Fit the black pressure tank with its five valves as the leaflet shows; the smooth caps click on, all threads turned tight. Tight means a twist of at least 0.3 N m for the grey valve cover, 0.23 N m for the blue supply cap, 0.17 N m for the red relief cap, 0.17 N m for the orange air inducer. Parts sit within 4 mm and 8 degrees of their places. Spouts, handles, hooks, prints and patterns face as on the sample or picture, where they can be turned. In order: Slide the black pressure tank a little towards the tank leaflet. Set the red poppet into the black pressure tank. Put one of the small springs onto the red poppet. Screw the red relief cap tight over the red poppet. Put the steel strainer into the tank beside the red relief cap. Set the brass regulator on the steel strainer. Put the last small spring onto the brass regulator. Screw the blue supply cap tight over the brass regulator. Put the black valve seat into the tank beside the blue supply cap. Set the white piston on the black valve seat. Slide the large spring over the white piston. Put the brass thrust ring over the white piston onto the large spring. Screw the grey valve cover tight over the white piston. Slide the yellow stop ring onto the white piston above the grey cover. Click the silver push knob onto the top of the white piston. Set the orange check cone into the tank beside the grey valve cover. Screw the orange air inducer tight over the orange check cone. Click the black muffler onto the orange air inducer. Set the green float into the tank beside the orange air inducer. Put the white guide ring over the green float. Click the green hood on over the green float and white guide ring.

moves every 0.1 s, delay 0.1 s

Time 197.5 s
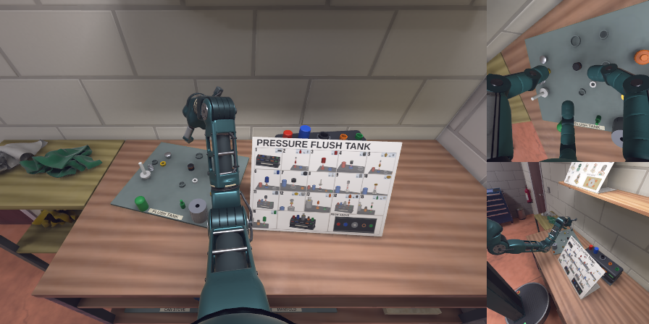C544 R459606402473586542546550427056t500464653i532518652m468518653e491611318

R448517492500491500500
R448518493500492500500
R449519493500492500500
R450520493500492501500
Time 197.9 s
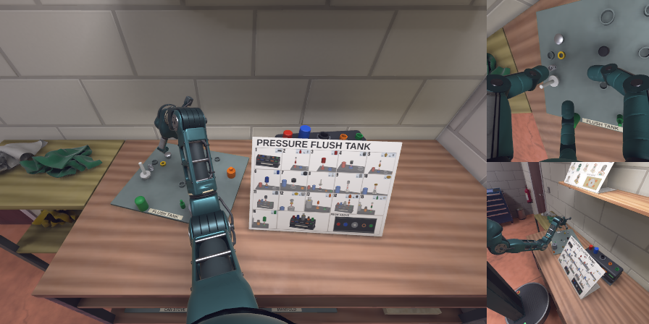C544 R437614399469587539555550433056t500464653i532518652m468518653e481613315

R450522493500493501500
R452524493500493500500
R456525493501494500500
R467523495501495500500
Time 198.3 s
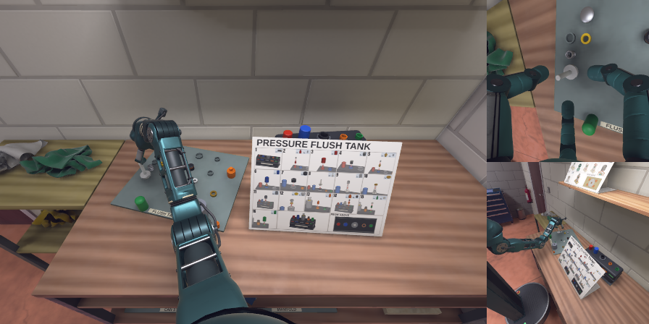C544 R416624396464587535562550439056t500464653i532518652m468518653e472613312

R479520497
R490511499500499501500
hold
hold
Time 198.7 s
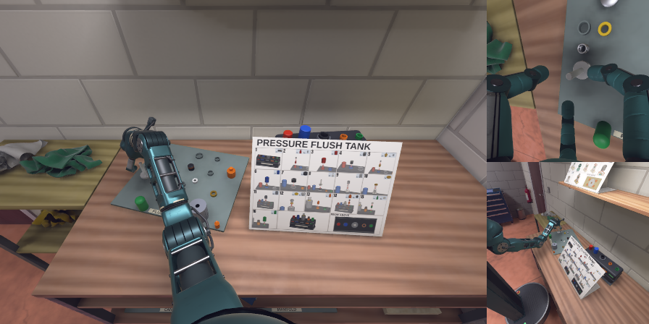C544 R408630395463587534564550442056t500464653i532518652m468518653e468613310

hold
R498512502
R494524505
R489535508
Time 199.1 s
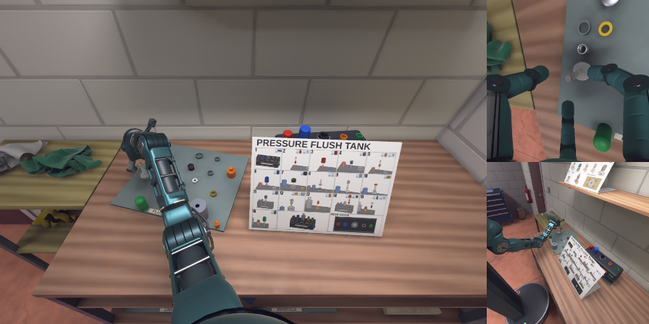C544 R407635396463586534564550442056t500464653i532518652m468518653e468614310

R487538511
R491536508
R497528503
R500516500
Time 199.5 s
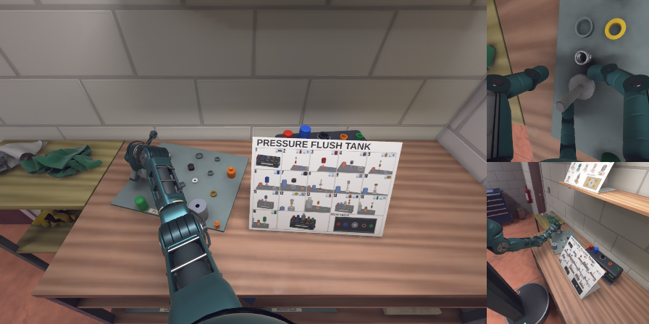C544 R403650399463587534564550442056t500464653i532518652m468518653e466611310

hold
hold
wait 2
Rt500506500i495497500m505497500
R500500500t500512500i490494500m510494500
